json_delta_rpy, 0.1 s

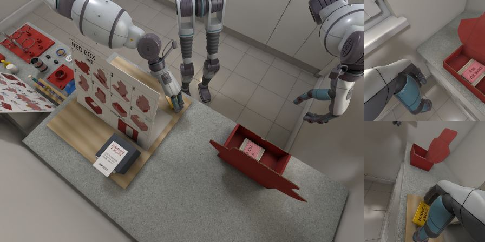R 494 -257 886, 0 0 -100, 96 29 0, 97, tips 22 -1 153, 30 117 155, 5 116 154. L 704 208 1005, -26 -31 -92, -81 -45 38, 50, tips 21 -23 153, 30 -93 154, 6 -93 155. Base. Camera 906 -283 1620, -37 6 -93, 19 98 -2

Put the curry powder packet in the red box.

{"right": {"position": {"x": 0.9, "y": -0.2, "z": -5.7}}}
